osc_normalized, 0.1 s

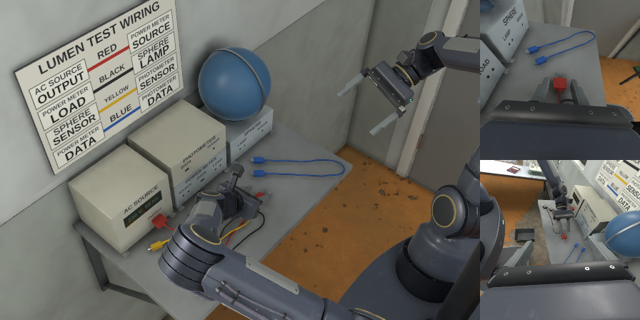R 377 -256 282, 32 79 -52, 94 -20 29, 110. L 515 -52 45, 6 -82 -57, -100 -8 0, 43. Base. Camera -38 630 1138, 45 -50 -74, -75 -67 0

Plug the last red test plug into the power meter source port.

[0.000, 0.000, 0.000, 0.000, 0.000, 0.000, -1.00, -0.001, -0.026, -0.043, 0.005, -0.005, 0.007, 0.23, 0.000, 0.000, 0.000]
